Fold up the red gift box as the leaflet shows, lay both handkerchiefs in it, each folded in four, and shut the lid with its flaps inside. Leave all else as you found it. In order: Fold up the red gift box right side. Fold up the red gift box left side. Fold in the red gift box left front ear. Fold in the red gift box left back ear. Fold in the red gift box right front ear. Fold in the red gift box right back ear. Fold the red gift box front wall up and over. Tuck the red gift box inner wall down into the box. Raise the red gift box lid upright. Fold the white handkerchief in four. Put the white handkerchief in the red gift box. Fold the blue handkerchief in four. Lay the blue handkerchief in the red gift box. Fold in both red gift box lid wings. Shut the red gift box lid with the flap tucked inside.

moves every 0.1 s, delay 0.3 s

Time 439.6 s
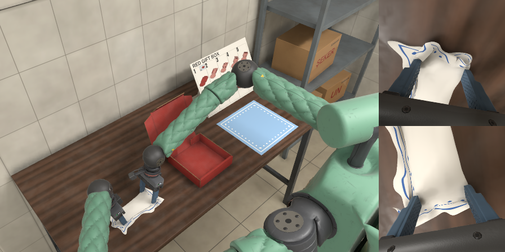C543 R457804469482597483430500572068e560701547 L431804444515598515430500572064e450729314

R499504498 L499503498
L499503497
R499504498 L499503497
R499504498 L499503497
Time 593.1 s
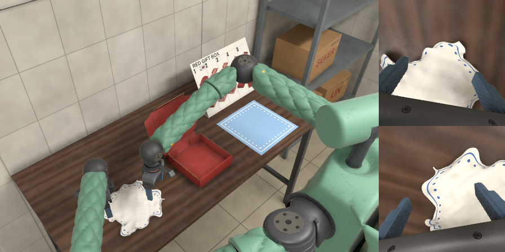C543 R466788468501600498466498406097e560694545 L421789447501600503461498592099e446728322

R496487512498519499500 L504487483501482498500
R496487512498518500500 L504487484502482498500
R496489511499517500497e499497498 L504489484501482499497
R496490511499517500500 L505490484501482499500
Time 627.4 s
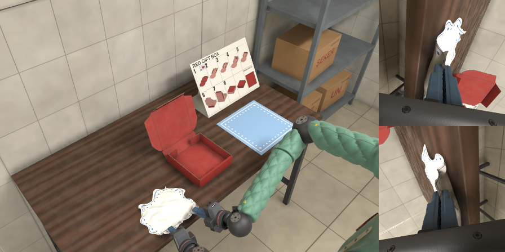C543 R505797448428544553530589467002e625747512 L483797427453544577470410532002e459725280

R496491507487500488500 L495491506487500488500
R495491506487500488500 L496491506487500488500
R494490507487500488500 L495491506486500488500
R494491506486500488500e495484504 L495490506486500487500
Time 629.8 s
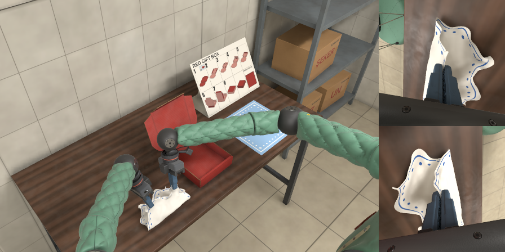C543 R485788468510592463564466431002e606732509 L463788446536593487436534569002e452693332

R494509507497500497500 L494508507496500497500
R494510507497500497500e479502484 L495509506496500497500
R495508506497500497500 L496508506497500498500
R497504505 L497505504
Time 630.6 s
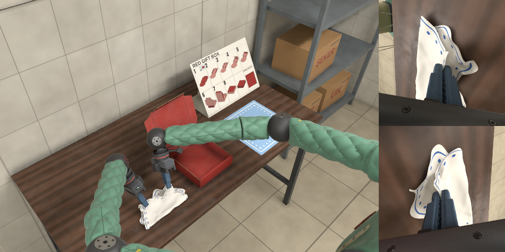C543 R479796474519586453560452436002e596734501 L458795452544587478440547565002e456701346

hold
hold
L500499500
hold
hold
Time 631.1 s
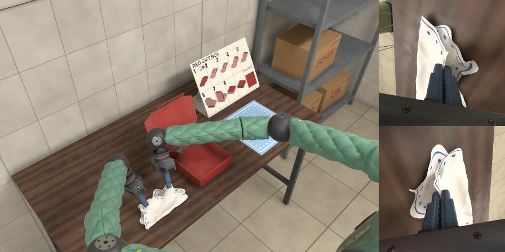C543 R479795474519587454560453435002e596734501 L458795452544587478440547565002e456701346

hold
R500503502499500499500 L499502502499500499500
R498507504498500499500 L497506504498500499500
R496509505498500498500 L496509505498500498500e509512524
R496508505498500498500 L495508505498500498500e509513525
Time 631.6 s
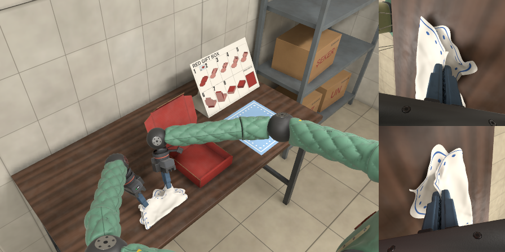C543 R479795474519587454560452435002e596734501 L458796452544587478440547565002e456701347

R496507504 L496507505498500499500
R498507504499500499500 L497507503498500499500
R499503503499500499500 L498504503
R499503502 L499504502499500500500
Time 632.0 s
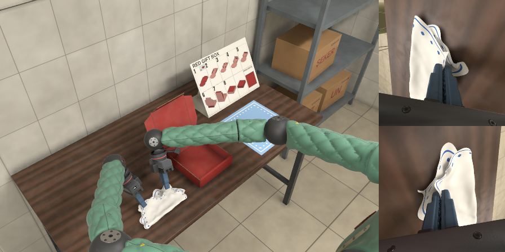C543 R477800476521584451558449437002e592735498 L455800454547585475442551563002e457703352

L500501501499500500500
R501500501500500500500
L501498500
hold
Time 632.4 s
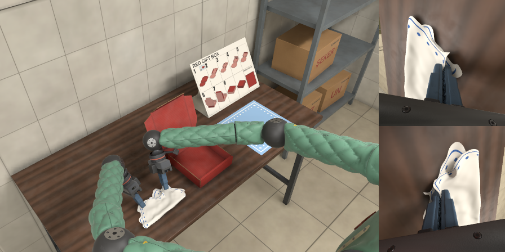C543 R476802477522584450558447438002e590736496 L454802455548584474442553562002e459706355

hold
hold
R501498499
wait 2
R502498500
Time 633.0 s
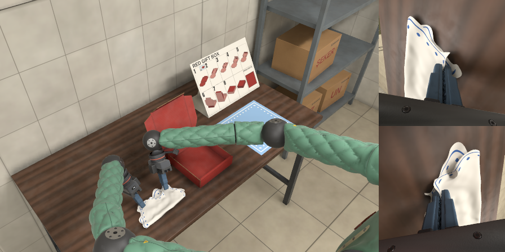C543 R476802478522584450558447438002e590736495 L454802455548584473442553562002e459706356

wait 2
R502497500500500500512 L501498500500500500512
R501496500500500500516 L501497500500500500516
R501496500 L501496500
R501496500 L500495500
hold
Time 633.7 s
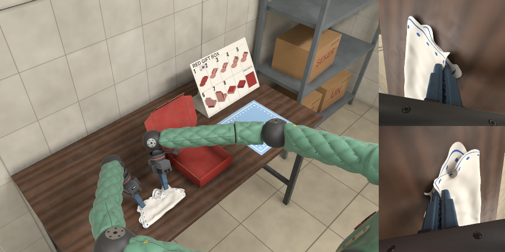C543 R476802477523584450558447438010e590736495 L454802455548584474442553562002e459706356

R501496501 L500497500
R501495502 L500495501
R500492503 L498492502
R499490505 L496489503
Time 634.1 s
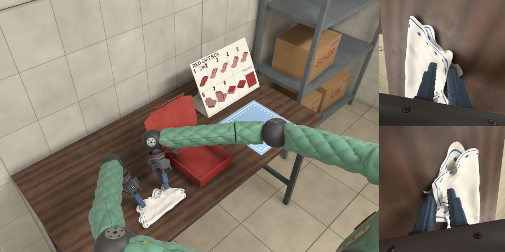C543 R475801478523584450558447438018e589736495 L453801456548584473442553562018e459706356

R499488506500500500503 L495488503500500500503
R498487507 L494486504
R498486508500500500506 L494486504500500500506e507501517
R498486508 L494486504e507500518
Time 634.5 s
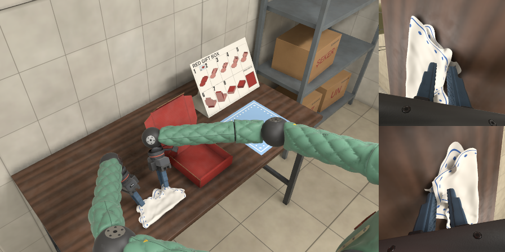C543 R475799479523584450558447438018e589735496 L452799456548584474442553562018e459705356

R499486507 L495487503
R500491504 L498491502
hold
hold
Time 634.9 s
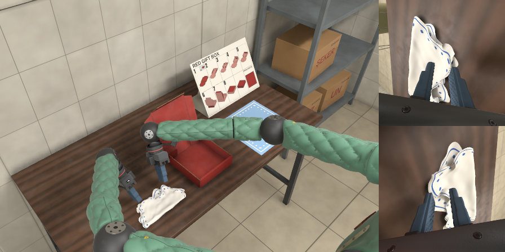C543 R473794482523583450557447438024e587732495 L449794458548583474442553562024e459703358

L502498500
hold
L502497500
L502497500
hold
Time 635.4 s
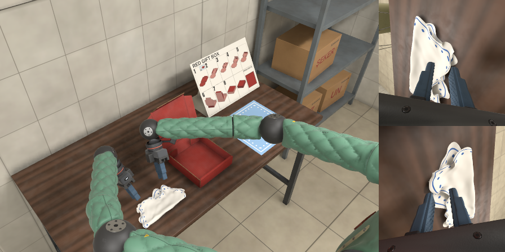C543 R473792483523584450557447438024e587731496 L448793459548583474443553562024e459702358

hold
R501497498502503500503 L501495491503498502503
R501496496504505500506 L500491483507497504506
R502495495505507499500e495496497 L497488477509496505500
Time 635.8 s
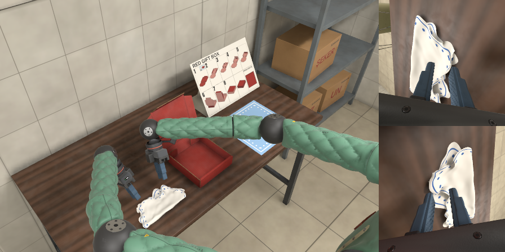C543 R473792483523584450557447438024e587731496 L448792459548583474443553562024e459702358

R502495495505507499504 L498488477510496505504
R501496496505507499500 L499488478510496505500
R501498496505508499503 L500489480509496505503
R501497496505508499500 L501491481509495505500
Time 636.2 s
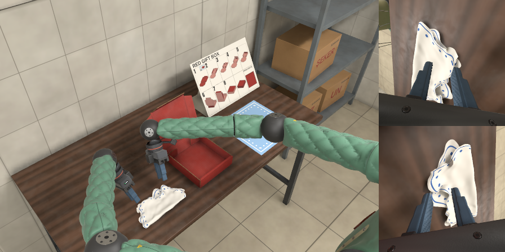C543 R473792482520586452553450432030e589730497 L448790453545587482438545564030e455699346

R501497497505508499503 L503492481510495505503e496497466
R501496496505508499500 L505492483510496505500
R501496496506508499503 L507493485511496505500
R502498495506508499500 L511497486510497506500
